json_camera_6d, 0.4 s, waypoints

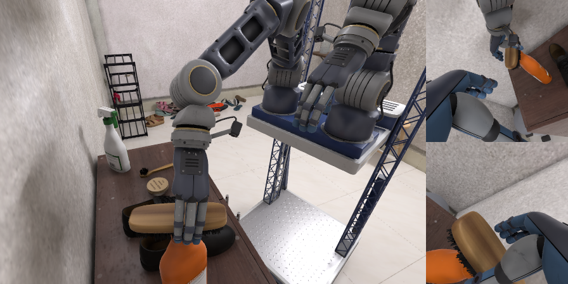R -35 124 383, -15 85 51, 11 52 -84, 76, tips 12 -6 104, 18 83 106, 3 83 106, -10 83 103. L 186 -50 413, -1 85 53, 75 -34 57, 81, tips 13 10 103, 18 -89 104, 3 -89 105, -11 -90 102. Camera 592, 1 -85 -52
{"right": {"position": [-0.035, 0.124, 0.383], "rotation": [0.982, 0.074, 0.173, 0.109, 0.524, -0.845], "gripper": 0.076, "thumb": [0.012, -0.006, 0.104], "index": [0.018, 0.083, 0.106], "middle": [0.003, 0.083, 0.106], "ring": [-0.010, 0.083, 0.103]}, "left": {"position": [0.186, -0.050, 0.413], "rotation": [-0.662, -0.400, 0.634, 0.750, -0.341, 0.567], "gripper": 0.081, "thumb": [0.013, 0.010, 0.103], "index": [0.018, -0.089, 0.104], "middle": [0.003, -0.089, 0.105], "ring": [-0.011, -0.090, 0.102]}}

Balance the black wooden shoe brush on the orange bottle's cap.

{"right": {"position": [-0.035, 0.114, 0.377], "rotation": [0.982, 0.074, 0.173, 0.109, 0.524, -0.845], "gripper": 0.075, "thumb": [0.012, -0.005, 0.105], "index": [0.018, 0.083, 0.106], "middle": [0.003, 0.083, 0.106], "ring": [-0.010, 0.083, 0.102]}, "left": {"position": [0.186, -0.050, 0.413], "rotation": [-0.662, -0.400, 0.634, 0.750, -0.340, 0.568], "gripper": 0.081, "thumb": [0.013, 0.010, 0.103], "index": [0.018, -0.089, 0.104], "middle": [0.003, -0.089, 0.105], "ring": [-0.011, -0.090, 0.102]}}
